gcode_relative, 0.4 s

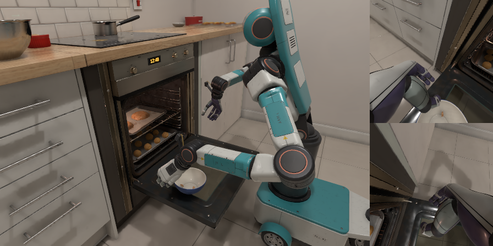R 530 -117 165, 43 47 -77, -20 -79 -58, 54, tips 15 13 122, 21 82 123, 4 82 123, -13 83 119, -27 84 106. L 423 420 130, 38 -54 -75, -50 -80 32, 37, tips 15 -22 122, 21 -73 123, 4 -74 123, -13 -74 119, -28 -76 107. Camera -60 1005 734, 50 -75 -44, -84 -55 -3

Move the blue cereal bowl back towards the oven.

T1 G91 G1 X0.0 Y0.0 Z0.0 A0.0 B0.0 C0.0 S54.7
T2 G91 G1 X10.7 Y24.8 Z42.4 A0.1 B3.8 C-0.4 S49.6
T2 M100 (thumb) -0.1 4.5 0.0
T2 M100 (index) 0.0 -4.3 0.0
T2 M100 (middle) 0.0 -3.7 0.0
T2 M100 (ring) 0.0 -3.6 0.0
T2 M100 (little) -0.1 -3.7 -0.8
